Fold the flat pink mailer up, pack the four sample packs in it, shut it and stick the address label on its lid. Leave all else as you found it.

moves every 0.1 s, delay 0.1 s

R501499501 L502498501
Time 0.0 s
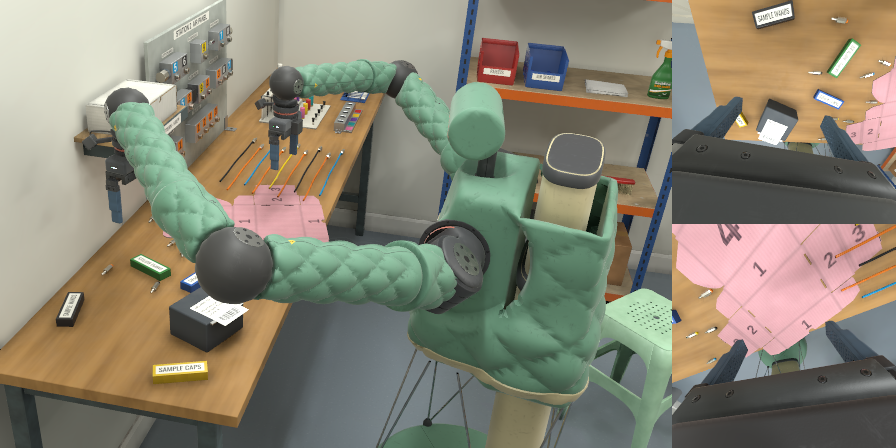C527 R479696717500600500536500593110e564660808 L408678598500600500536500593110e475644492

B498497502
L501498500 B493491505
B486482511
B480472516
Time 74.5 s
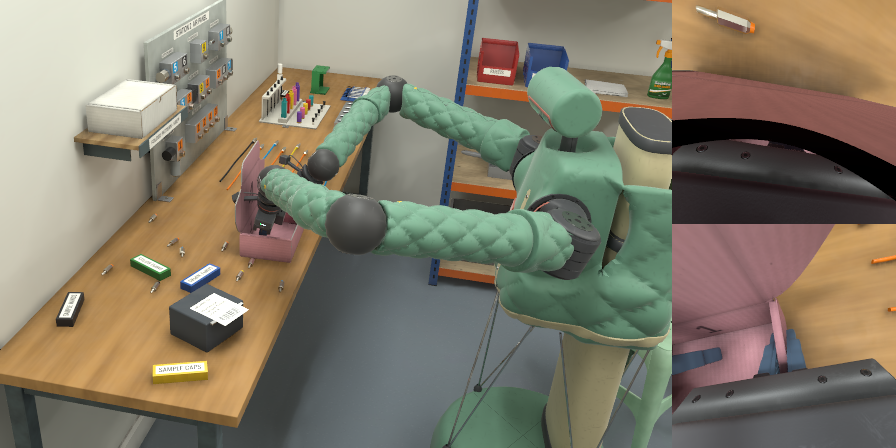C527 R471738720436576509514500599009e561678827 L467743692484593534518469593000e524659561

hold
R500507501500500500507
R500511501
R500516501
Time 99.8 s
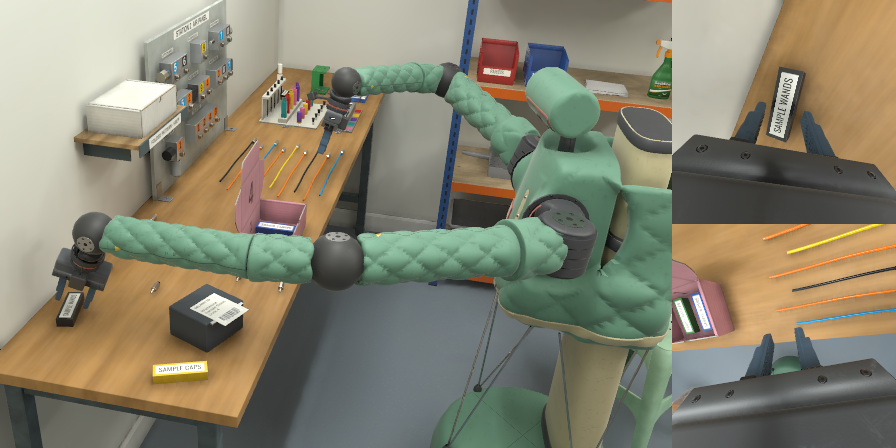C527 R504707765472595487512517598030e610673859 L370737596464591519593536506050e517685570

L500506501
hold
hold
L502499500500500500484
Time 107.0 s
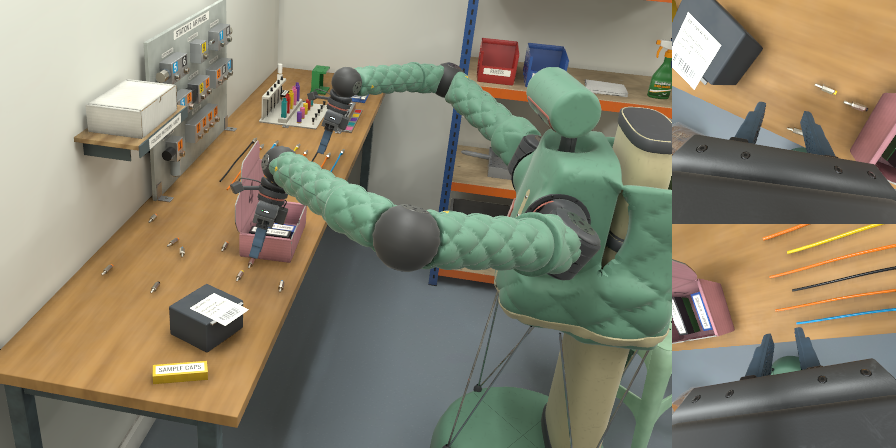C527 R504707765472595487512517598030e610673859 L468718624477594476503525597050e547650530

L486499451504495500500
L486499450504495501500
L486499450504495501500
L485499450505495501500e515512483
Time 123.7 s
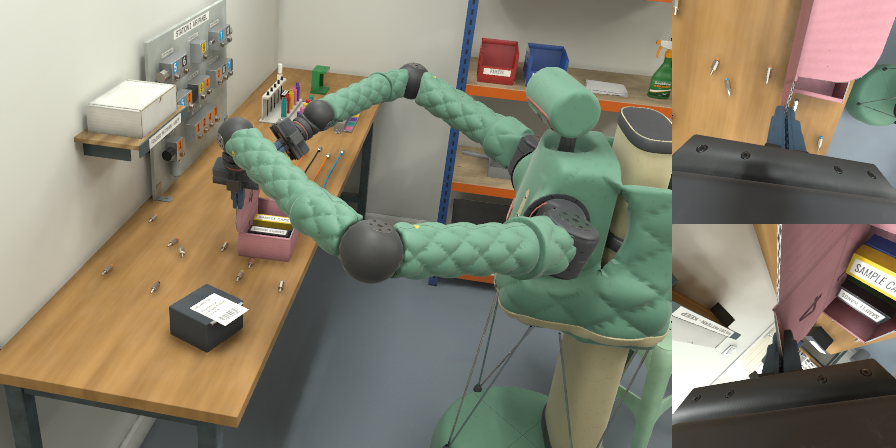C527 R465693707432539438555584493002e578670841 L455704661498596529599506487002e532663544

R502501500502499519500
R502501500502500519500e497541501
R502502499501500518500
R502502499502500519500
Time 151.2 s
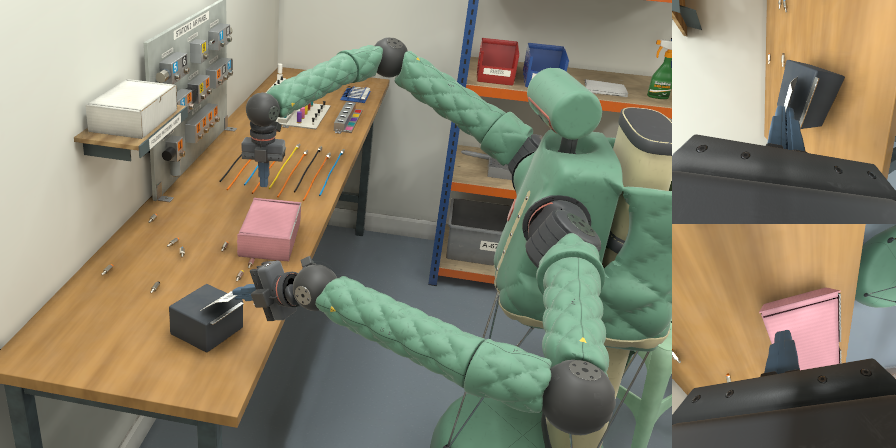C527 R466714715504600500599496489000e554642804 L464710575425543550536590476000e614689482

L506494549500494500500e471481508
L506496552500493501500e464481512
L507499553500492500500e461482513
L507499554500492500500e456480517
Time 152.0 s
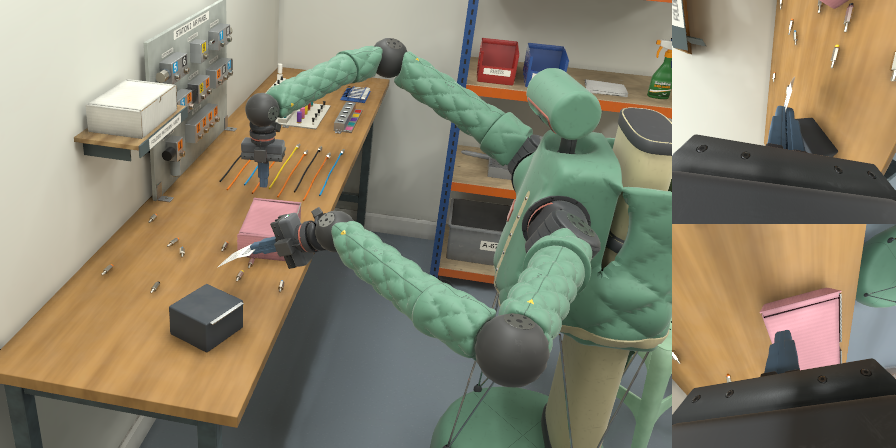C527 R466715715504600500599496489000e554642804 L469707617417544534541590483000e585675494

L506499553500492500500e444483536
L506498553500492501500e444481541
L507498553500493501500e445483547
R501499501 L507499552500493500500e447486551
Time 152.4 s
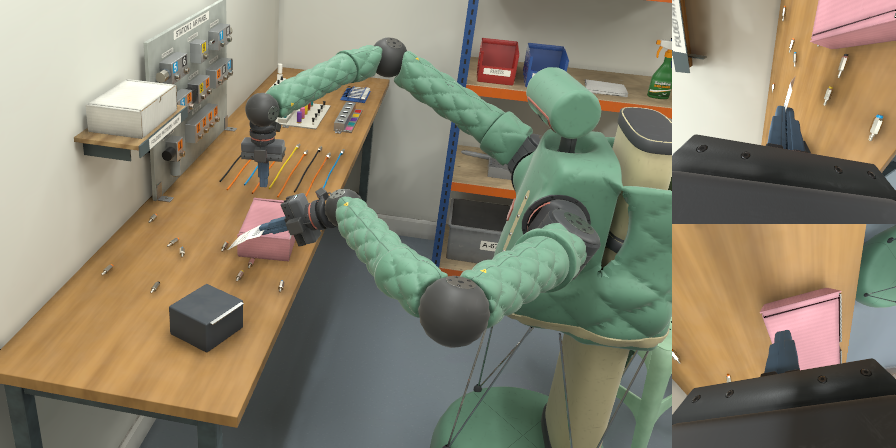C527 R466715715504600500599496489000e554642804 L472707640413544524542590488000e562667509

L507499553500493500500e448486556
L507499552500493500500e452487558
L507500553500493500500e454489561
L506502552499494500500e458495561
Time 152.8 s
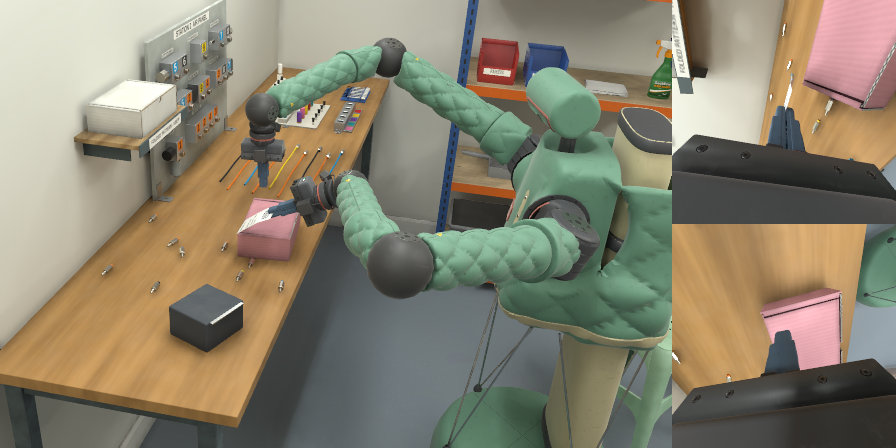C527 R466715715504600500599496489000e554642804 L475707663411544515543590493000e541660532

L506505553500496500500e462499562
L505508551500498500500e468502558
L505508541500499500500e476505545
L504506529e484505533
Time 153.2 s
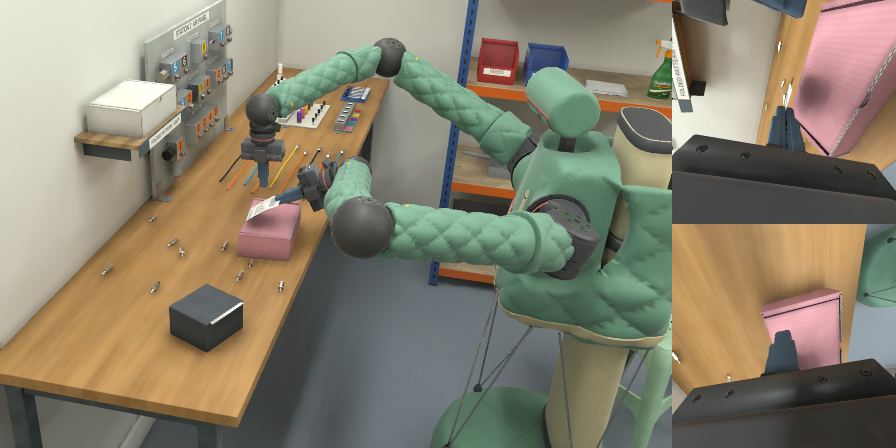C527 R466715715504600500599496489000e554642803 L477710685410544509544590496000e526657558

L502503516
L501500506
hold
hold
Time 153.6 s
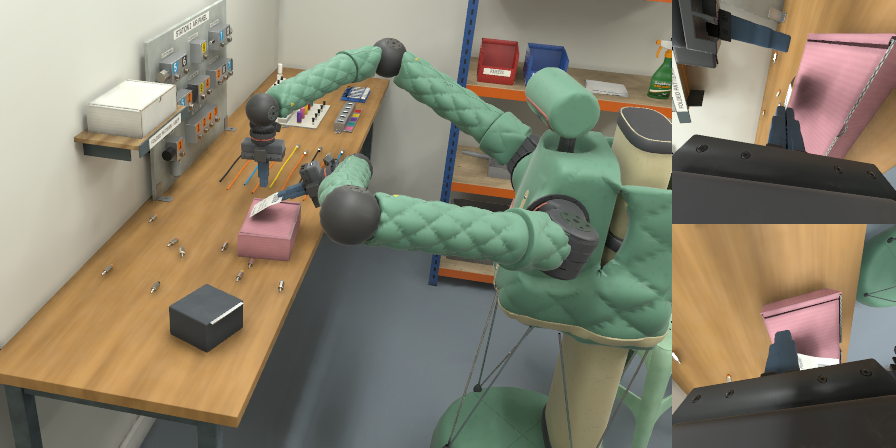C527 R466715715504600500599496489000e554642804 L478712694410544508544590496000e522657568

hold
hold
L501499499
L501499498
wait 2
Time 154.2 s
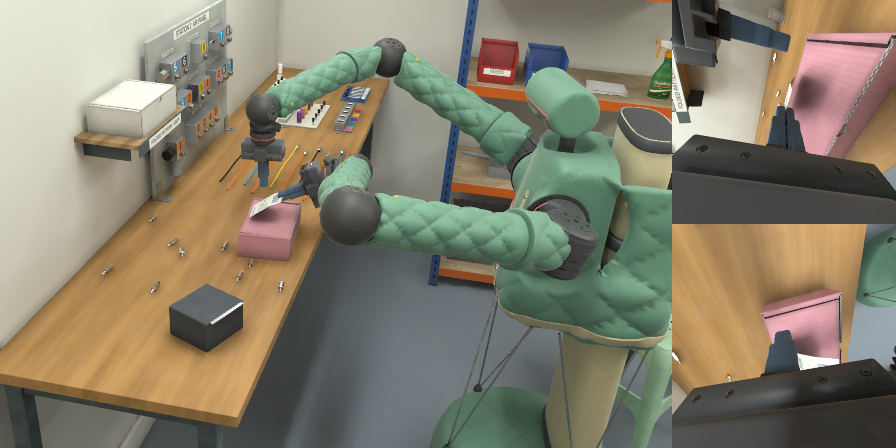C527 R466715715504600500599496489000e554642804 L478712694410544508544590496000e522657567

hold
L503506500
R501500497 L505513499
R499505483 L507517499
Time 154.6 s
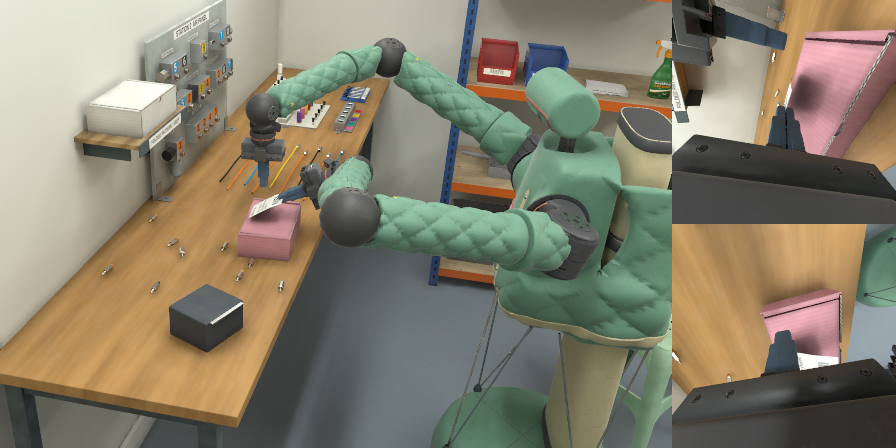C527 R466715715504600500599496489000e554642804 L479714693411544508544590496000e522658567

R498511468500499500500 L507516499
R497514460 L507517499e495512504
R497514463500499500500 L506514499e496509504
R497514472 L505508500
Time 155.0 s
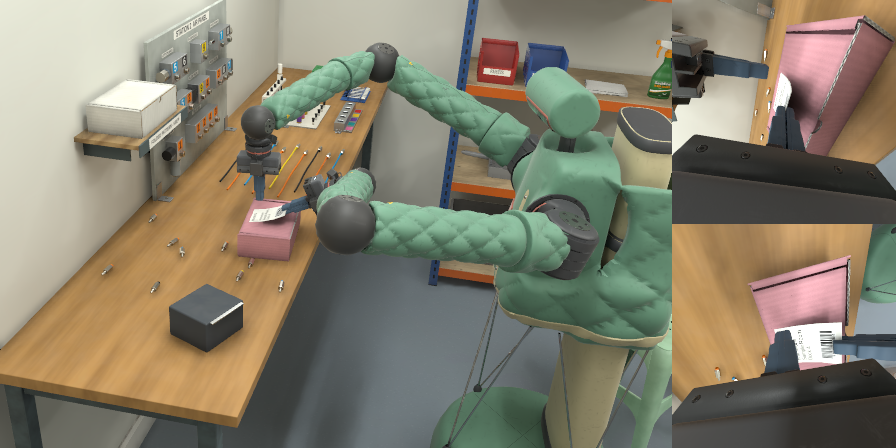C527 R464720702504600500599496490000e548644795 L481722693410544508544590496000e521663568

R497516482 L504504500
R498513492
R499510497
R500506500
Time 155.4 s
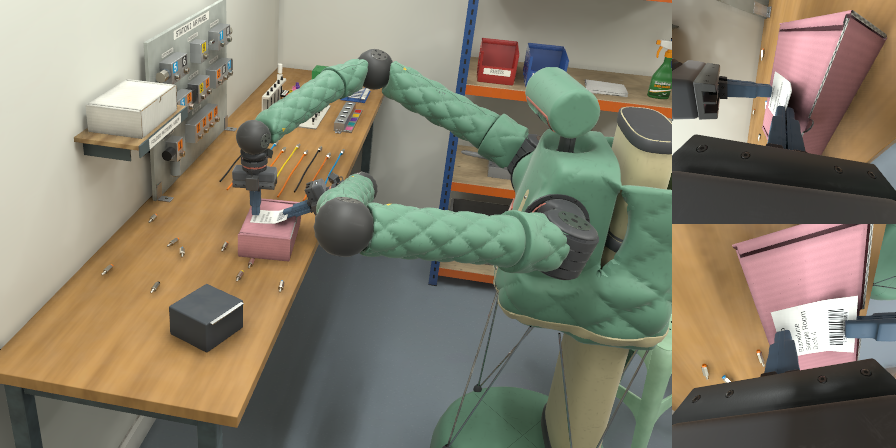C527 R463727695504600500599496491000e543647789 L482724693410544508544590496000e520664569

R501502501 L501498500500500500514
L502498500
L504498500
L506497500
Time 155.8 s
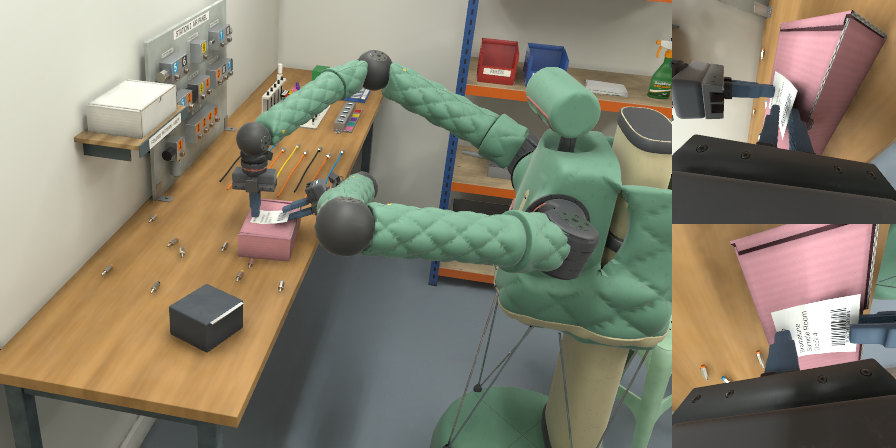C527 R463728695504600500599496491000e543648788 L482724693410544508544590496014e520664569

L510496500
L517497499
L523499498500500500497
L521508499e497507503
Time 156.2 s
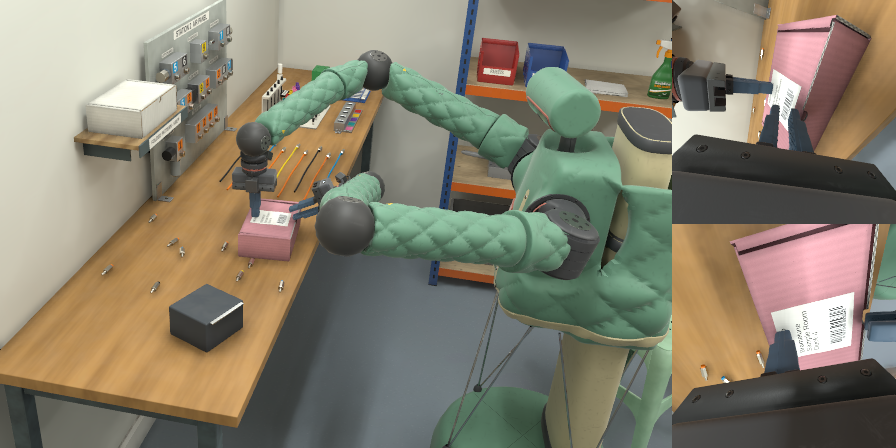C527 R463728695504600500599496491000e543648788 L488723692410544508544590496014e520664569

L514516500500500500497e496510507
Re496504494 L502516500
R502502500 L494510501500500500497
R509502500 L494504500
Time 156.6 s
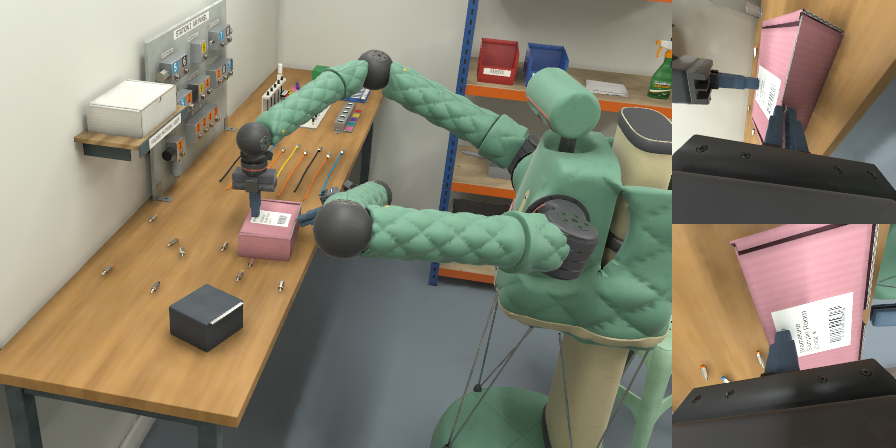C527 R463728695504600500599496491000e543648788 L492729692411544508544590496000e519666570

R518502499
R528503499
R534503498 L500499501
R535503498
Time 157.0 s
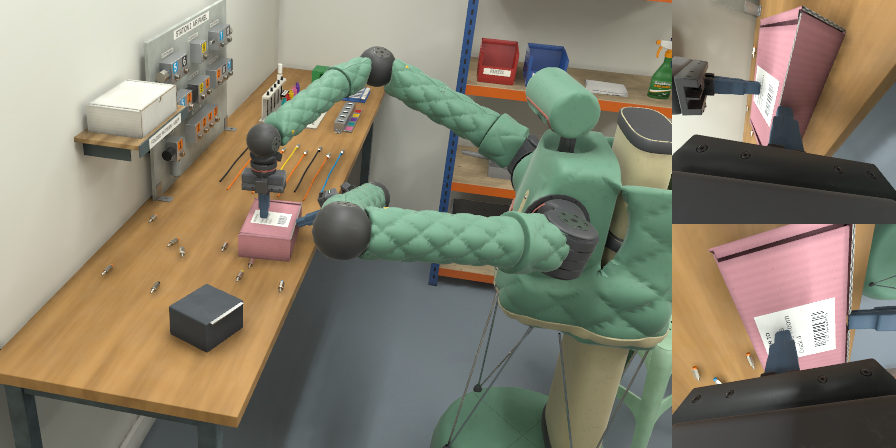C527 R470728694502600500600498490000e545646791 L491730692411544509544590496000e519667570

R531503499e503500506
R523503499
R514502499
R509502499
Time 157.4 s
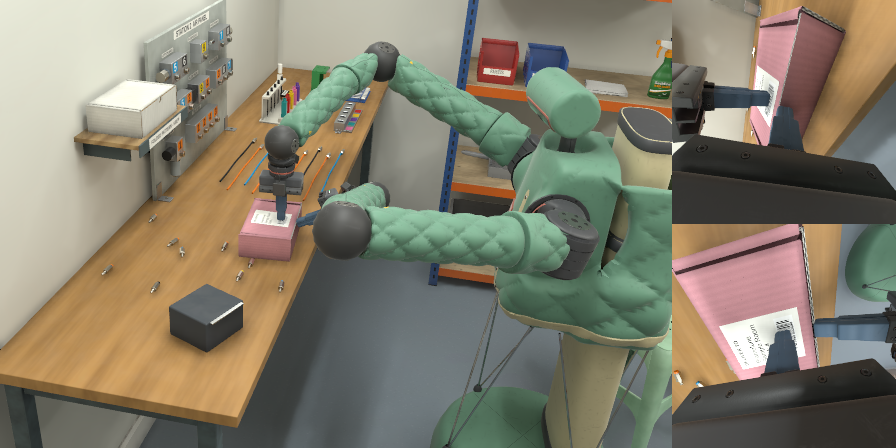C527 R480728693502600500600498491000e548643795 L491730692411544508544590496000e519667570

R506502499
R505502500
hold
hold
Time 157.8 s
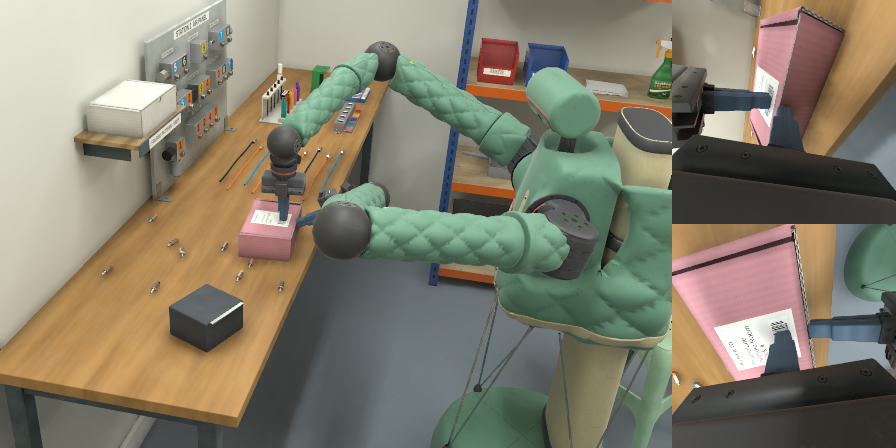C527 R482728693503600500600497491000e549643795 L491730692411544508544590496000e519667570

hold
R503488501 L509492499500500500512
R503475505500499500510 L519486496500500500523
R503468520500500502509 L522479487499500498500
R504470536500500504516e519491526 L520474475499500496506e516486472
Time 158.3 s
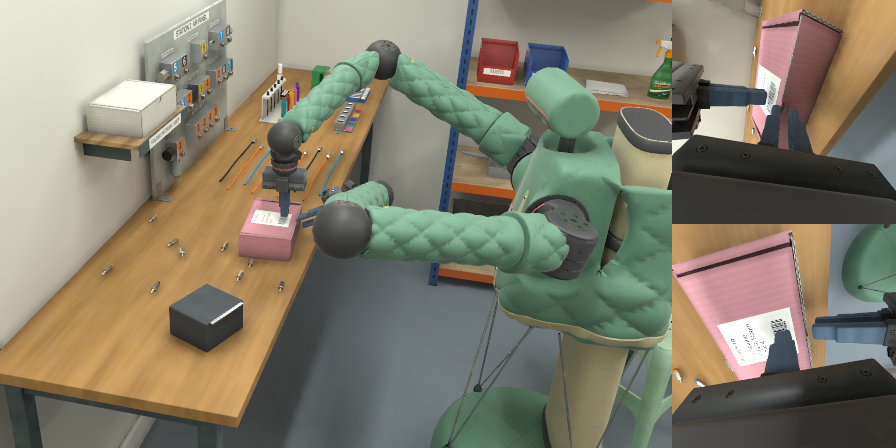C527 R482724694503600500600497491001e550641797 L494728691411544509544590496022e519666569

R504475546500500505500e524493533 L515474466500500494500e523486458
R505481550501500506518e526499536 L509475461500500493504
R504484552501500506500e527503537 L505476459499500492500
R504484552501500506509e528503536 L505476459499499492505
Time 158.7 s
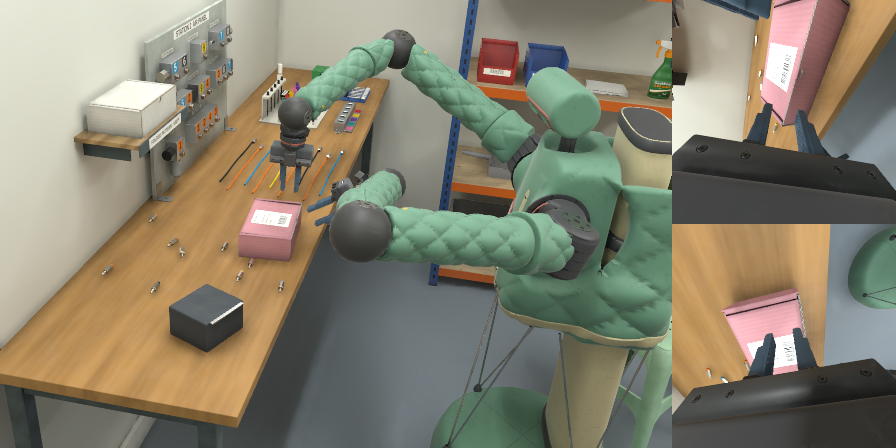C527 R484713712495600500599505491026e562637811 L500717678415551508551586495032e528659553

R505484550501500506500e528505534 L506475460499499493500
R505485548500500506505e528506531 L506477462499500493500
R504488539500500505500 L505482470500500494500
R503491529501500503500 L503486478500500496500
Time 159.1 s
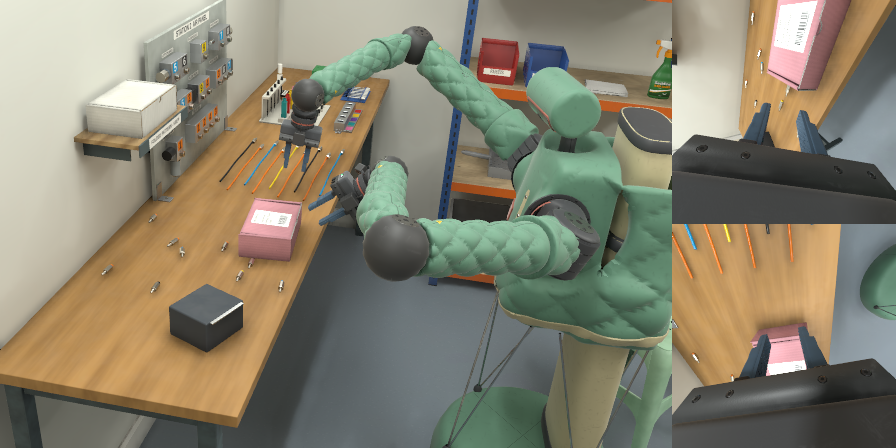C527 R486707734486599501599514491040e578637828 L502707660421561507561579494037e543655532

R502494517 L501492488
R501497506 L500496495500500499503
hold
R501499500500500501500
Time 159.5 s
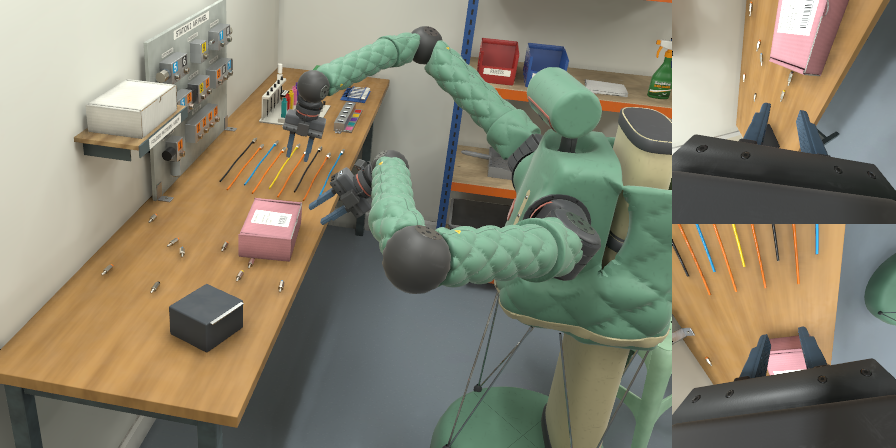C527 R487704743483599502598517491040e583639833 L503703654424564508564577494037e550655525

hold
hold
hold
hold
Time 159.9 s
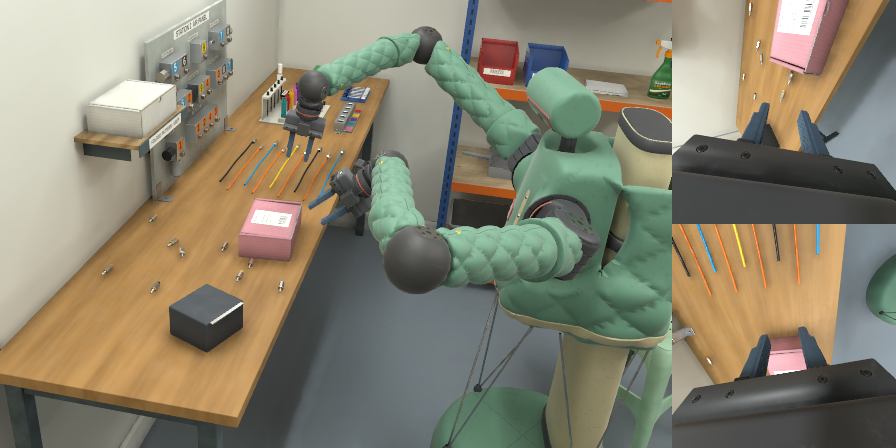C527 R487704743483598502598517491040e584639833 L503703654424564507564577494040e550655525

hold
hold
R501498499
hold
R501499499
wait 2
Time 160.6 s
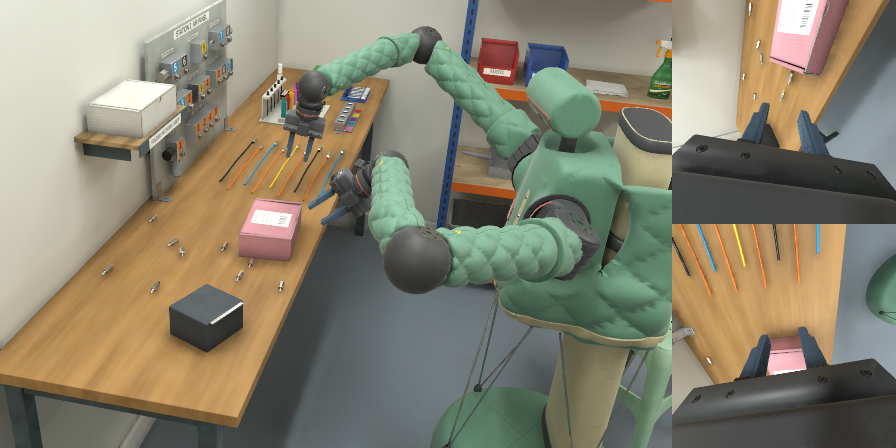C527 R487704742483598502598517491040e584639833 L503703654424564507564577494040e550655525

hold
hold
hold
hold
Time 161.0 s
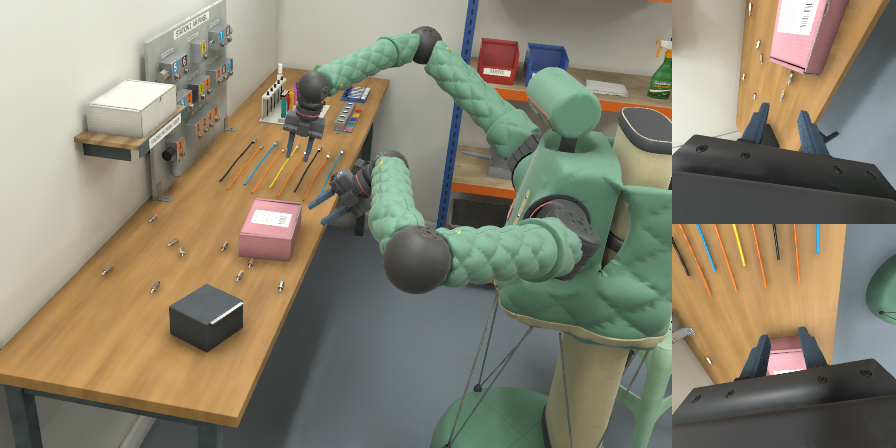C527 R487705742483598502598517491040e583639833 L503703654424564507564577494040e550655525

hold
hold
hold
hold
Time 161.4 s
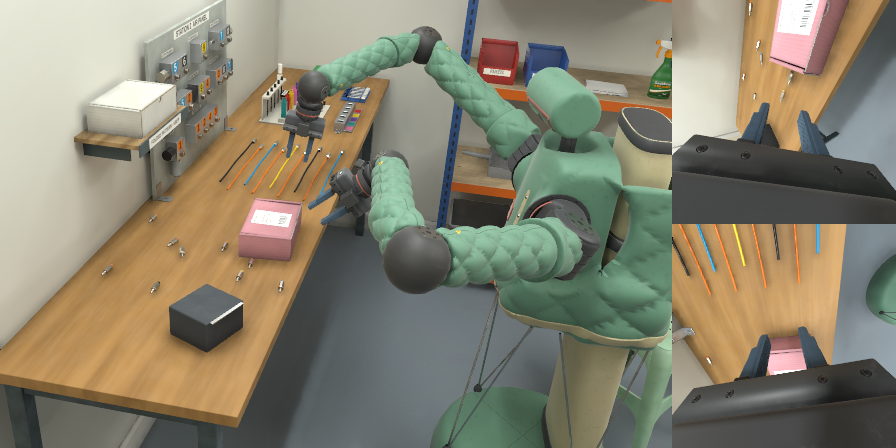C527 R487705742483598502598517491040e583639833 L503703654424564507564577494040e550655525

done
